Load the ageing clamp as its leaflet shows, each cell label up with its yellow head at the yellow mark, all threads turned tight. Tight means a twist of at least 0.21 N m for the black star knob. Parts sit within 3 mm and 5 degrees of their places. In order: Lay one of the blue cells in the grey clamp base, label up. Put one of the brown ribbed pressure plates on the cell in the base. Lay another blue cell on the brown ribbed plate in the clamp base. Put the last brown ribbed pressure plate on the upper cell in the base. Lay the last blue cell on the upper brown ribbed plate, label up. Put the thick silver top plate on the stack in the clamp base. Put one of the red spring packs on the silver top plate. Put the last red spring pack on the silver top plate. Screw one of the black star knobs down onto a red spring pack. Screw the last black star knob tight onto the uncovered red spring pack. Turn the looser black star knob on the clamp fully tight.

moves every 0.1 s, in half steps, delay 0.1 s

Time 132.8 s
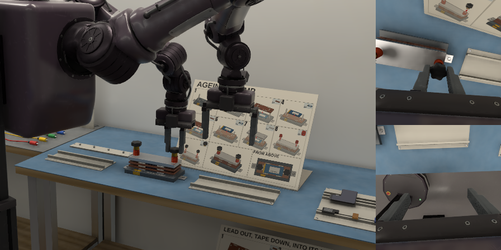C516 R530592537500600500594500465110e526493468 L496620593500600500592500461031e429512600

L500498500501616498500e505506497
L500498500501614498500e504506498
L500498500501616498500e503506500
L500498500501616498500e501502498
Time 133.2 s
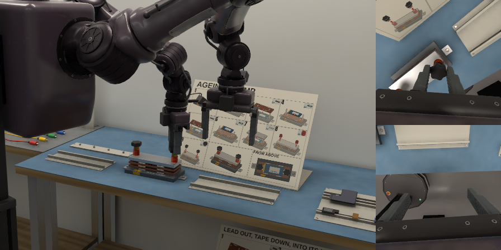C516 R530592537500600500594500465110e526493468 L495620593499600500529500404031e429512600

L500498500501614498500e503502497
L500498500501614498500e503502497
L500498500500616497500e500500500
L498498499500616497500e503504500
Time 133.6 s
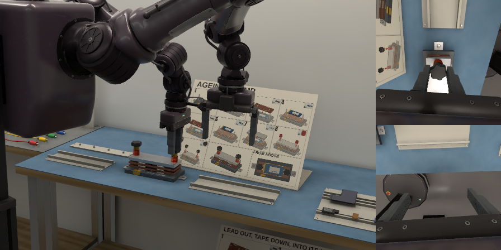C516 R530592537500600500594500465110e526494467 L495620593499600500445500417031e430512599

L498498499501616498500e503506500
L498498499500616500500
L498498499498614499500
L498498499498598499500
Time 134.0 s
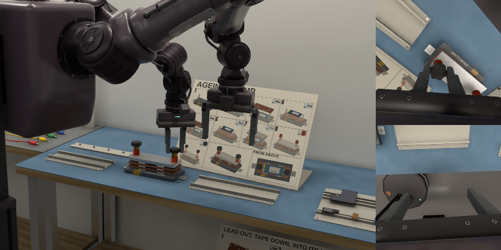C516 R530592537500600500594500465110e526493467 L496620593499600500401500490031e430511599

L498498499500574500500
L498498499501544498500
hold
hold
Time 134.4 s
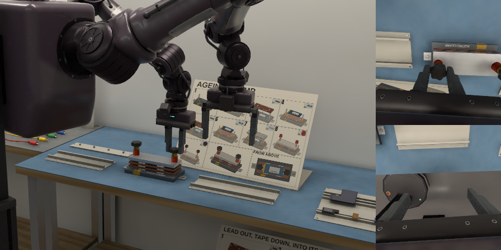C516 R530592537500600500594500465110e526493468 L496620593500600500411500545031e431507595

L498498499500500500510
hold
hold
hold
hold
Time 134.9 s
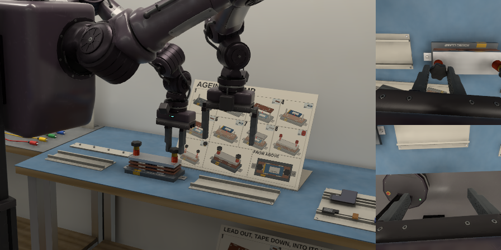C516 R530592537500600500594500465110e526493467 L496620593500600500412500547040e431507595

hold
L494498501500498500500
L494498501500478500500
L497500500501450498500
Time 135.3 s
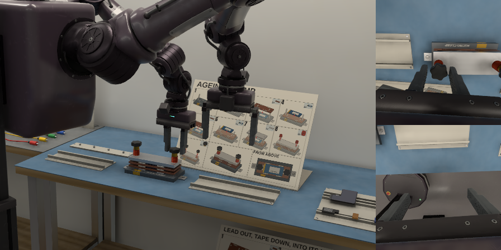C516 R530592537500600500594500465110e526493467 L496619593499600500410499544041e431507595

L498500499500422497500
L497500500498398499500
L497498500500388500500
L496498499500386500500
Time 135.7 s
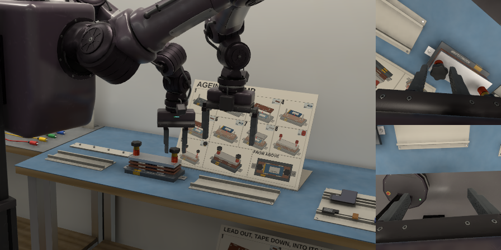C516 R530592537500600500594500465110e526493468 L496620593500600500402500481041e430511599

L496498499500386500500
L496500499500384500500
L498500499500384500500
L497498500500386500500
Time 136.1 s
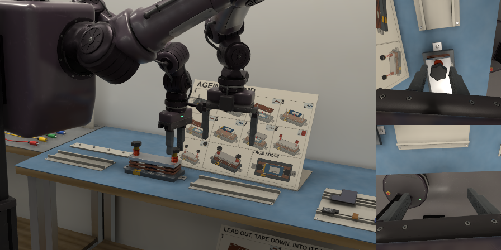C516 R530592537500600500594500465110e526493467 L496620593500600500452500412041e428518603

L496498499500386500500
L496500499500386500500e499522504
L497500500500386500500e503512500
L498498499501384498500e501502498
